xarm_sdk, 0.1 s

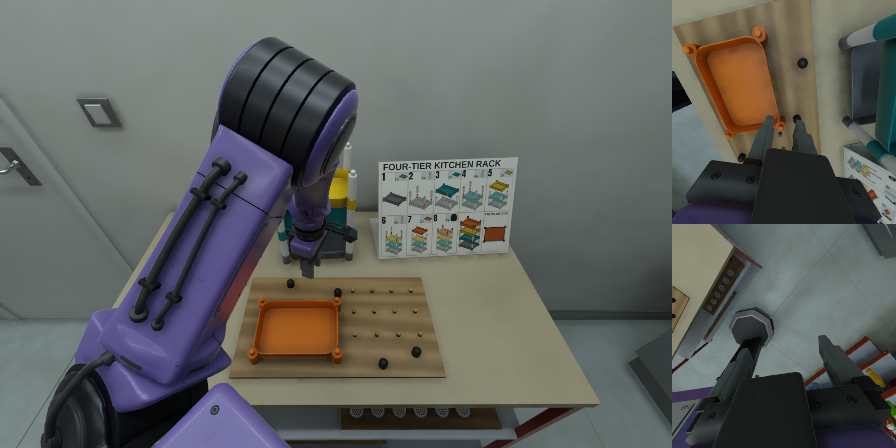R 372 -454 475, 0 0 -100, 0 -100 0, 94. L 435 372 162, -1 3 -100, 96 28 0, 30. Base. Head 38 44. Camera 115 50 734, 57 44 -69, 61 -79 0
right.set_servo_cartesian([372.2, -453.8, 474.6, -180.0, 0.0, 0.0])
right.set_gripper_position(850)
left.set_servo_cartesian([434.9, 371.5, 162.1, -179.7, -1.8, 106.5])
left.set_gripper_position(267)
base.move(0.0, 0.0, 0.0)
head.move(37.6, 43.6)

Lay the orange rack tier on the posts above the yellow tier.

right.set_servo_cartesian([372.5, -453.6, 474.5, -180.0, 0.0, 0.0])
left.set_servo_cartesian([423.6, 369.3, 133.0, -177.4, -0.7, 118.5])
base.move(-0.1, -0.1, 0.0)
head.move(37.5, 43.6)
